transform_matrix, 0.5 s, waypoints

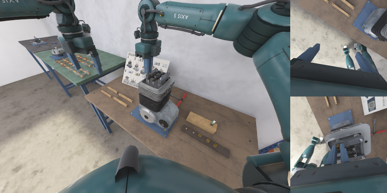R 523 -77 362, 0 1 -100, 66 -75 -1, 11. L 524 183 386, 0 0 -100, -46 -89 0, 110. Base. Head -7 43. Camera 111 -10 581, 73 -9 -68, -13 -99 0
right matrix: 0.749 0.662 -0.003 0.523 0.662 -0.749 0.005 -0.077 0.001 -0.006 -1.000 0.362; gripper: 0.011
left matrix: 0.888 -0.459 0.004 0.524 -0.459 -0.888 -0.001 0.183 0.004 -0.001 -1.000 0.386; gripper: 0.110
base: 0.000 0.000 0.000
head: -0.127 0.749

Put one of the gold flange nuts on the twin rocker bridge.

right matrix: 0.894 -0.449 -0.009 0.523 -0.449 -0.894 -0.003 -0.079 -0.007 0.006 -1.000 0.359; gripper: 0.006
left matrix: 0.882 -0.472 0.002 0.525 -0.472 -0.882 0.003 0.183 0.000 -0.004 -1.000 0.386
head: -0.124 0.749
